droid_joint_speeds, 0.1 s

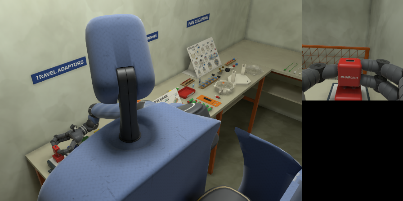R joints 57 30 -71 42 -62 62 98, 909 -152 121, -1 99 -14, 100 0 -2, 33, tips 0 -33 159, 15 22 159, -15 22 159. Torso joints 916. Base. Camera -246 242 1134, 59 -60 -54, -72 -69 -1

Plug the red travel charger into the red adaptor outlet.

[0.02, -0.02, -0.07, -0.06, 0.02, 0.06, -0.02, 0.88, 0.000, 0.000, 0.000, 0.000, 0.000, 0.000, 0.000, 0.000, 0.000, 0.000, 0.000, 0.000, 0.00]
